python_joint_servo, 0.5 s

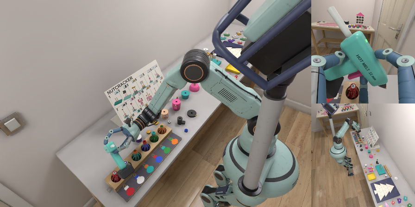R joints -25 40 106 114 71 -42, 439 460 227, 8 99 -7, 91 -10 -41, 59, tips 0 -37 146, 30 16 146, -34 21 146. Torso joints 282. Base. Camera -56 686 970, 49 -53 -70, -77 -63 -6
arm.servo_j([-0.440, 0.700, 1.852, 1.990, 1.232, -0.741])
arm.gripper.move(0.059)
arm.move_thumb(0.000, -0.037, 0.146)
arm.move_index(0.030, 0.016, 0.146)
arm.move_middle(-0.034, 0.021, 0.146)
torso.move(0.282)
base.move(0.000, 0.000, 0.000)

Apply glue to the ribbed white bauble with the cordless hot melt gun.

arm.servo_j([-0.438, 0.879, 1.397, 1.889, 1.064, -0.949])
arm.gripper.move(0.043)
arm.move_thumb(0.000, -0.032, 0.145)
arm.move_index(0.024, 0.011, 0.144)
arm.move_middle(-0.031, 0.017, 0.146)
